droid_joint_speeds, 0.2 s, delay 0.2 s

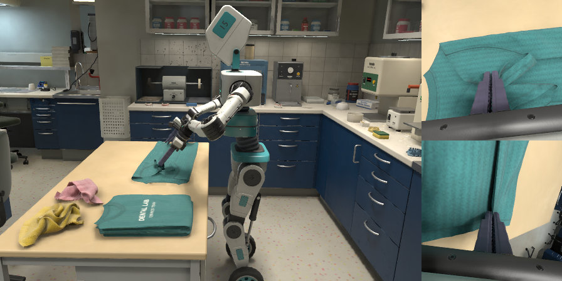R joints 19 60 -50 122 -164 61 -27, 482 -279 826, 65 0 -76, 76 0 65, 3. L joints 49 58 -82 129 19 -73 80, 453 215 850, 61 0 -79, -1 -100 0, 3. Torso joints 398. Base. Camera 203 1936 1442, 0 -97 -26, -100 0 2

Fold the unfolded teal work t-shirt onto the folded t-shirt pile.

[0.00, 0.00, 0.00, 0.00, 0.00, 0.00, 0.00, 1.00, 0.21, -0.16, 0.11, -0.35, 0.57, -0.02, -0.33, 1.00, 0.000, 0.000, 0.000, 0.00]
